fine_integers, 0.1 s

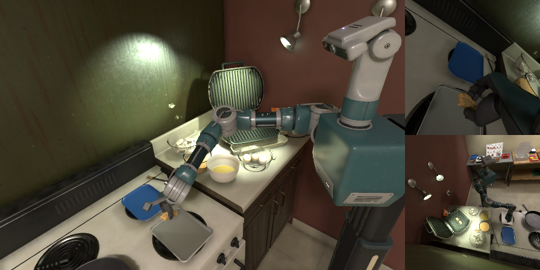R 635 -24 33, 0 0 -100, 62 -78 0, 20, tips 15 27 124, 24 62 125, 6 63 125, -10 41 58, -21 41 53. Base. Camera 394 557 714, 11 -87 -49, -99 -9 -7
63474,-2389,3347,-29629,-10358,2,2018,1506,2718,12434,2358,6166,12503,586,6305,12519,-1013,4150,5810,-2141,4067,5269,0,0,0

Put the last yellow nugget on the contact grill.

63441,-2433,3410,-29637,-10346,6,518,1552,3474,12284,2304,5805,12405,578,5970,12399,-1044,4174,5798,-2109,4055,5349,4,-6,0
